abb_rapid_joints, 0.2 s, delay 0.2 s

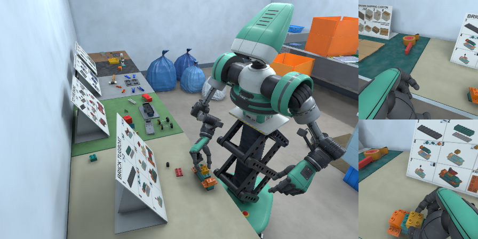R joints 36 10 -54 109 5 -72 84, 474 133 72, 9 60 -79, 99 -15 -1, 18, tips 16 23 124, 15 68 125, 7 45 63, -11 43 56, -22 42 51. L joints -17 29 53 132 70 -80 29, 372 398 154, 26 -55 -80, -91 -42 0, 33, tips 15 -14 125, 15 -80 125, 7 -44 74, -10 -40 66, -21 -40 59. Torso joints 232. Base. Camera 955 679 754, -46 -72 -51, -84 54 0
T_ROB_R: MoveAbsJ [36.4,10.3,-54.3,109.5,5.3,-72.2,83.9], vmax, fine, tool0;
T_ROB_R: g_MoveTo 18.0;
T_ROB_R: Set_thumb [15.5,23.3,124.1];
T_ROB_R: Set_index [15.4,67.7,125.3];
T_ROB_R: Set_middle [6.8,44.7,62.9];
T_ROB_R: Set_ring [-10.5,43.1,56.0];
T_ROB_R: Set_little [-22.2,42.3,51.1];
T_ROB_L: MoveAbsJ [-17.3,28.8,52.9,132.0,70.4,-80.3,28.9], vmax, fine, tool0;
T_ROB_L: g_MoveTo 33.0;
T_ROB_L: Set_thumb [15.4,-13.5,124.5];
T_ROB_L: Set_index [14.6,-79.6,125.4];
T_ROB_L: Set_middle [6.5,-43.5,74.0];
T_ROB_L: Set_ring [-10.2,-40.1,65.8];
T_ROB_L: Set_little [-21.3,-39.5,58.9];
Set_torso [231.5];
Set_base [0.0,0.0,0.0];

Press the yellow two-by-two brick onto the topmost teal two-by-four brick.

T_ROB_R: MoveAbsJ [38.6,9.8,-53.9,110.9,6.8,-75.3,84.0], vmax, fine, tool0;
T_ROB_R: g_MoveTo 32.6;
T_ROB_R: Set_thumb [15.4,13.5,124.1];
T_ROB_R: Set_index [15.4,79.6,125.4];
T_ROB_R: Set_middle [6.8,43.7,68.9];
T_ROB_R: Set_ring [-10.5,42.5,59.6];
T_ROB_R: Set_little [-22.2,41.7,54.7];
T_ROB_L: MoveAbsJ [-17.2,28.9,53.0,132.0,70.5,-80.4,29.0], vmax, fine, tool0;
T_ROB_L: g_MoveTo 32.9;
T_ROB_L: Set_thumb [15.8,-13.8,124.5];
T_ROB_L: Set_index [14.7,-79.7,125.4];
T_ROB_L: Set_middle [6.5,-43.5,74.1];
T_ROB_L: Set_ring [-10.2,-40.0,65.7];
T_ROB_L: Set_little [-21.7,-39.7,58.4];
Set_torso [230.6];
Set_base [0.2,0.1,0.0];
